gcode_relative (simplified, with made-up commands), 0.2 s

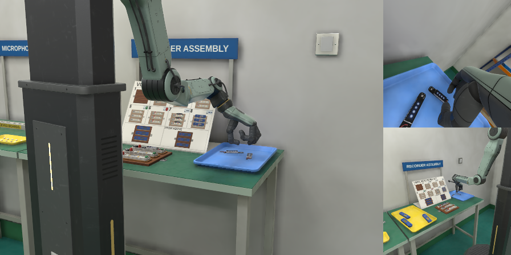R 627 -27 49, 1 -3 -100, 50 -86 3, 14, tips 22 33 128, 23 80 130, 8 52 89, -13 48 80. Base. Camera -623 -744 399, 77 60 -19, 62 -79 1

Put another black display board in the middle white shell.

G91 G1 X14.2 Y-15.7 Z-14.9 A-0.1 B-0.4 C-3.0 S14.4
